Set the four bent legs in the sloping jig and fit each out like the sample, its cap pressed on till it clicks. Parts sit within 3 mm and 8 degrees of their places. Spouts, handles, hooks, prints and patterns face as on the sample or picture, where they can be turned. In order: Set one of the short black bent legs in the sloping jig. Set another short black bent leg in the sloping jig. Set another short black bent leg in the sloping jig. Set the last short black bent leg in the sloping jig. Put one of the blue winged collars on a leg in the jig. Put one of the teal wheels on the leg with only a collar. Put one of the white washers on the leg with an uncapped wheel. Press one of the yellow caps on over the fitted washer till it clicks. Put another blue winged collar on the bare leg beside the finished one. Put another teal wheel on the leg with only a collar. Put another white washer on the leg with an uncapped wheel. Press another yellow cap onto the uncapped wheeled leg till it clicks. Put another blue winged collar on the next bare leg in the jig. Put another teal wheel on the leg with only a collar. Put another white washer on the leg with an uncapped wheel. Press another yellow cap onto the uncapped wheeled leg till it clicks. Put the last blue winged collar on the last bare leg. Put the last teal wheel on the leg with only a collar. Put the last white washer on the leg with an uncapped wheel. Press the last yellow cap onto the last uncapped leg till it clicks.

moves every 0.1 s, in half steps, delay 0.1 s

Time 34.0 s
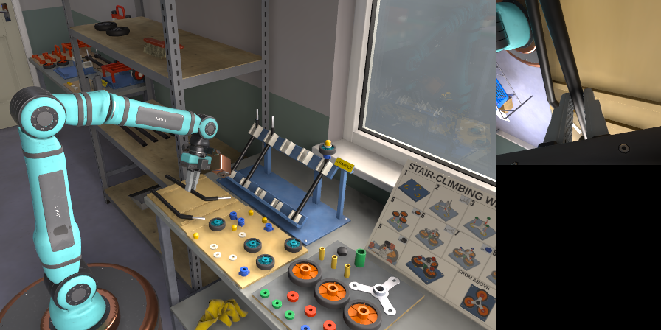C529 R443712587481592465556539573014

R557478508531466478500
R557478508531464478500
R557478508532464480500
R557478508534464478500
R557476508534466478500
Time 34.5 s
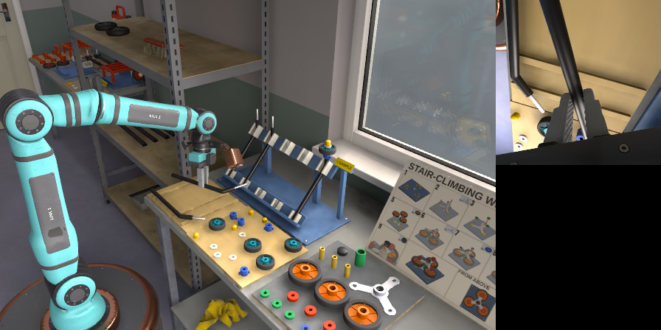C529 R455708589501599484540514591014

R559478510533466477500
R559478510531466478500
R557478511531466478500
R557476511532466480500
R555478512532466480500
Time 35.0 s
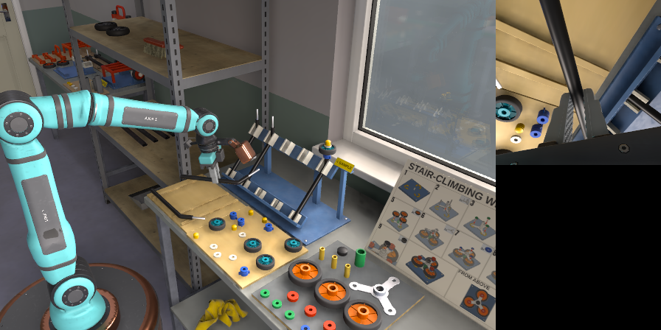C529 R467705591516598508517489598014

R557478511532466480500
R557478511534466478500
R555478512534466478500
R555478512532466480500
R554478511532466480500
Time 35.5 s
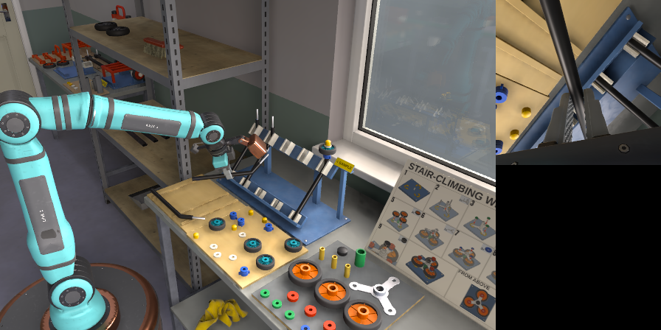C529 R479701594523591535490467594014

R554478511532466480500
R553478512532466480500
R553478512532466480500
R553478512532466480500
R553478512534466478500
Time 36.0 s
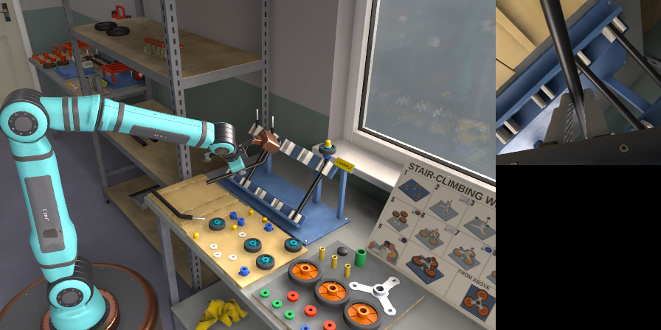C529 R490697596523577559463451579014

R551476510534466478500
R551478510532466480500
R550478512532464480500
R550480512532464480500
R549480510532464480500
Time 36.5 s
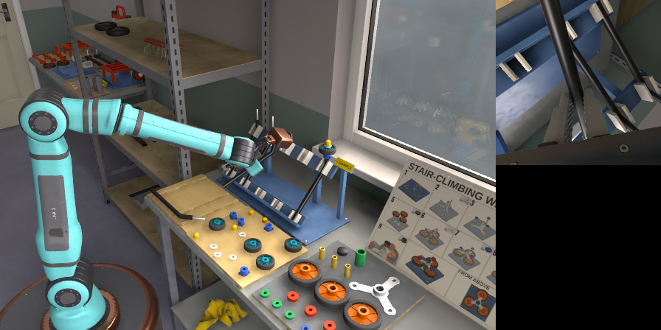C529 R501693599516559579439443555014

R549480510532466480500
R547478509532466480500
R547480509534466481500
R546480507531466481500
R541484506526470485500
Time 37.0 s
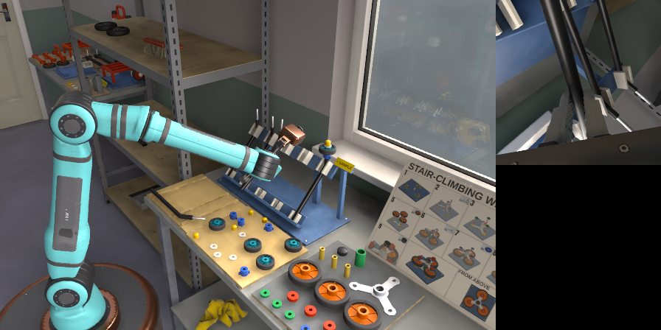C529 R511690601502539592421444525014

R529486505521476488500
R517490505515486493500
hold
hold
hold
